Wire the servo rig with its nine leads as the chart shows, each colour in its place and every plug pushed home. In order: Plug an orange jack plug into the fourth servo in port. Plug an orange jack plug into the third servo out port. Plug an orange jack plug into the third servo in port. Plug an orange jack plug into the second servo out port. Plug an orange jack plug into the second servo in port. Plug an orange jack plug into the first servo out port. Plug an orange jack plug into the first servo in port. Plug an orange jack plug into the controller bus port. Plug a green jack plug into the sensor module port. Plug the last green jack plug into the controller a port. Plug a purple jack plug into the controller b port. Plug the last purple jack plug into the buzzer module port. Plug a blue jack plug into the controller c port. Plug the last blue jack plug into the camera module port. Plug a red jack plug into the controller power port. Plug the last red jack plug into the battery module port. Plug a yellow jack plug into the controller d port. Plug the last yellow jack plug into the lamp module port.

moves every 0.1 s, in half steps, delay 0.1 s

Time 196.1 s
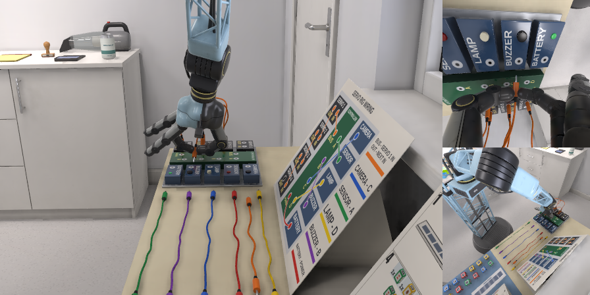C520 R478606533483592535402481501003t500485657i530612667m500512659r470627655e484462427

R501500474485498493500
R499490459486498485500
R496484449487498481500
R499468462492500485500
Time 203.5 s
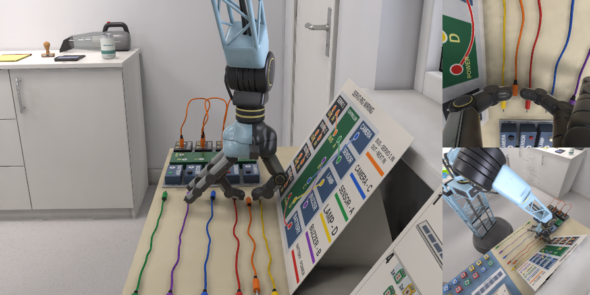C520 R510615480497600500400497501013t500481657i530625657m500517660r470625657e482456415

R497510500r500499501
Rt500500501r500499501
hold
hold
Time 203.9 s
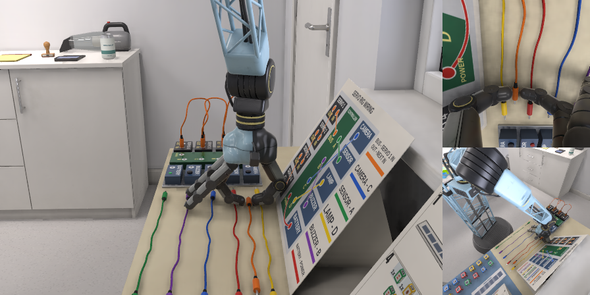C520 R510617480497600500400497501013t500481657i530625657m500517660r470626656e483458415

Rt500500501
hold
Rr500498501
Rt500503500m500497500
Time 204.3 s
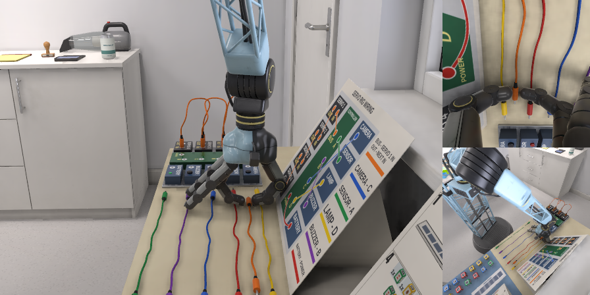C520 R510617480497600500400497501013t500481658i530625657m500517660r470626655e483458415

R500506500t500505500m500496500
hold
Rt500501500m500496500
Rt500502499i500499501m500496498
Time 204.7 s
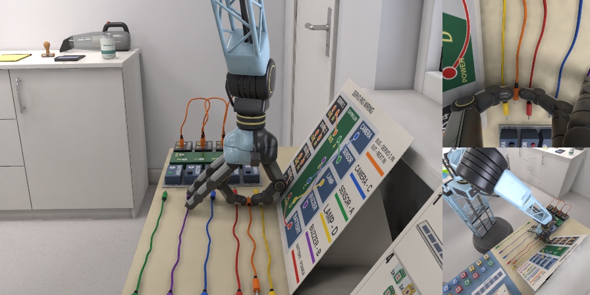C520 R510617480497600500400497501007t500484658i530625657m500514660r470626655e483458415

Rt500509495i500496504m500485491r500496504
Rt500516490i500493506m500476483r500494506
R497504500t500517490i500491507m500474482r500492507
R497496500i500491507m500476484
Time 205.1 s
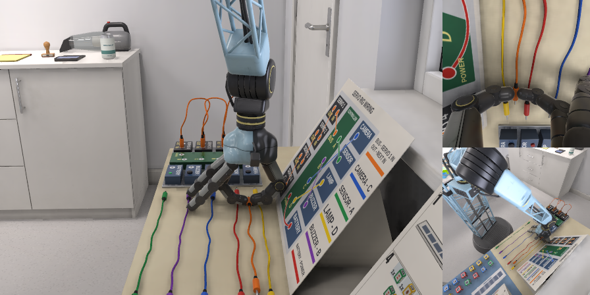C520 R510618480497600500400497501003t500485656i530617664m500511658r470625657e483458415

R500482500i500494504m500475484r500493506
R499472504494500498500t500516490i500497502m500474482r500492506
R495468514483498501500t500517490i500499500m500473482r500492506
R492474525472498505500i500502499m500472481r500492506
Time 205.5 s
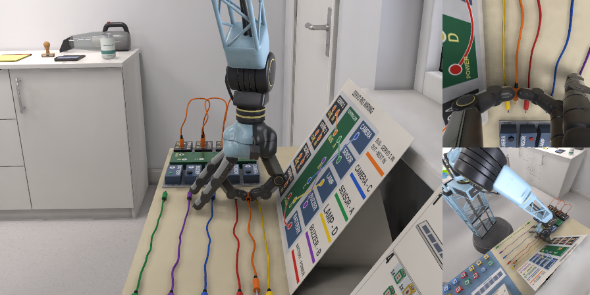C520 R509614480497600498400497501002t500486657i530606671m500512659r470617663e482456415

R491482532468498506500t500517489r500492505
R491488532465498507500i500503498r500492505
R491490532462498507500r500492505
R490490533462496507500r500492505
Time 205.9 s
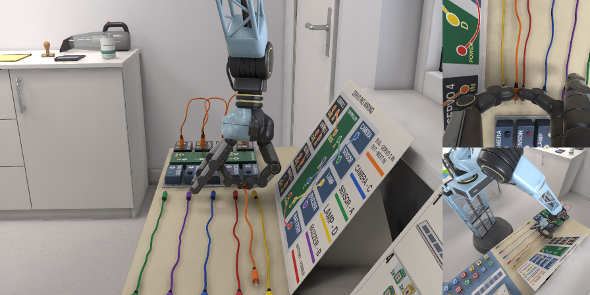C520 R508610486492597475400492501002t500486657i530606671m500511660r470607669e483455432

R488488532464496505500r500492505
R489488531465496507500r500491504
R489490531464496508500
R491492529465496507500
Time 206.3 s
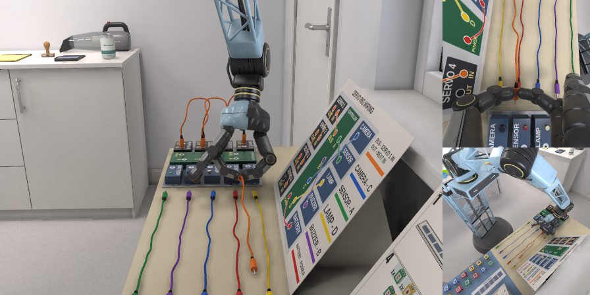C520 R505607492488587452401487500002t500486657i530605672m500512660r470597675e481461452

R489492528469496505500
R491492519478496504500
hold
R500500500
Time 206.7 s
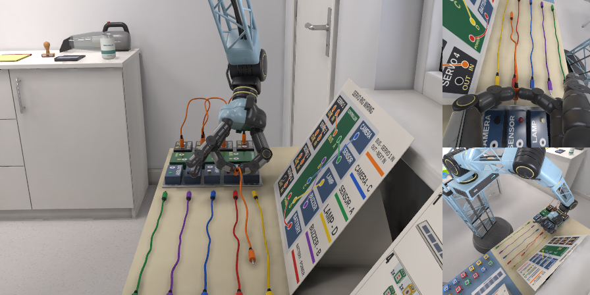C520 R504606496486576436401483501002t500486657i530605672m500512660r470595676e479470468

R500500500498500499500
hold
hold
hold
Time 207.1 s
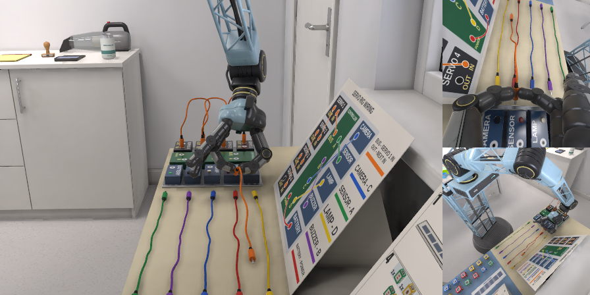C520 R504606496487575435401483501002t500486657i530605672m500512660r470595676e478470469

hold
Ri500507495r500508496
Rr500517490
Rr500518490
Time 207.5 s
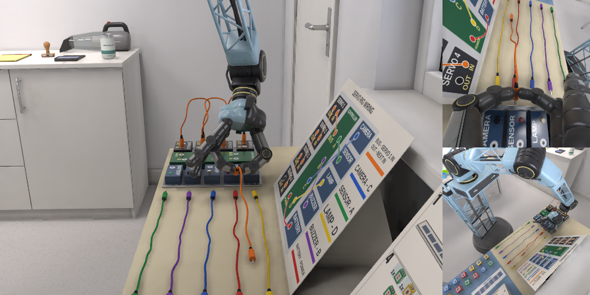C520 R504606496487575436401483501002t500486657i530606672m500512660r470598674e478470469

Ri500507495r500517489
Rr500512491
Ri500507495r500511492
Ri500507495
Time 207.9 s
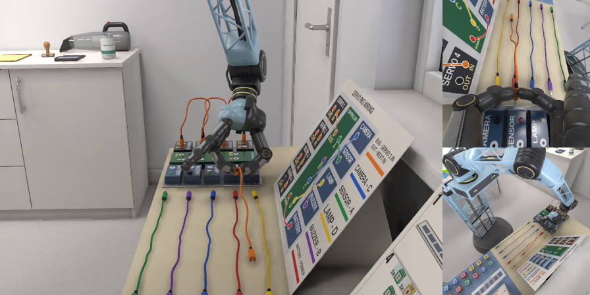C520 R504606496487575436401483501002t500486657i530609670m500512660r470618662e478470469

Ri500507495r500505496
hold
hold
R499512510
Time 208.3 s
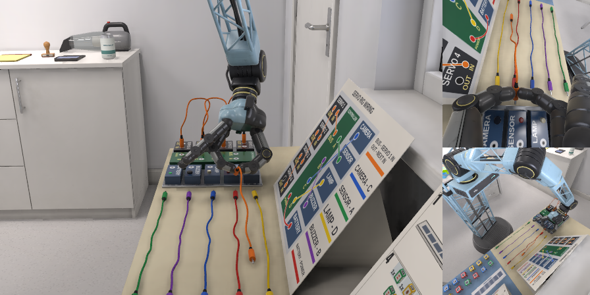C520 R504606496487575436401483501002t500486657i530615665m500512660r470624657e478470469

R499522520
R499516523510500498500
R500500518521502494500
R498488517532504494500
